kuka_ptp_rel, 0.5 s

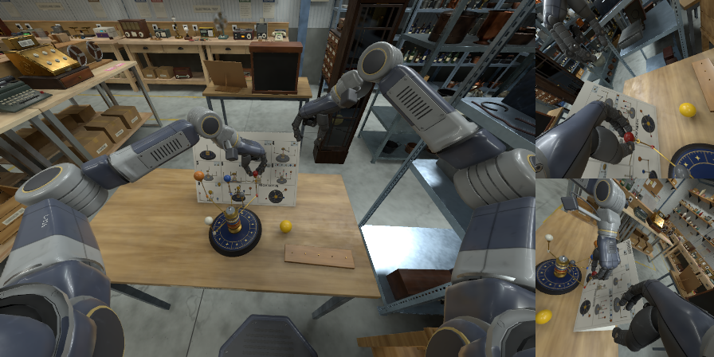R joints 31 95 -67 66 102 -80 -26, 582 -99 1173, 0 0 -100, 45 89 0, 38, tips 15 20 124, 24 73 125, 6 73 125, -10 40 66, -21 39 60. L joints 36 85 -80 83 93 -63 -16, 551 67 1056, 1 0 -100, -49 87 -1, 14, tips 15 -33 125, 24 -62 126, 6 -61 126, -10 -41 60, -21 -41 54. Torso joints 621. Base. Camera 115 3 1483, 69 3 -73, 4 -100 0

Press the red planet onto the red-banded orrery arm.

R: PTP_REL {A1 -0.06, A2 0.10, A3 0.05, A4 -0.16, A5 0.06, A6 -0.10, A7 -0.04}
L: PTP_REL {A1 0.24, A2 -0.83, A3 -1.98, A4 0.11, A5 -0.33, A6 2.01, A7 -0.41}
L: GRIP(0.1)
SET_torso({t1 -1.0})
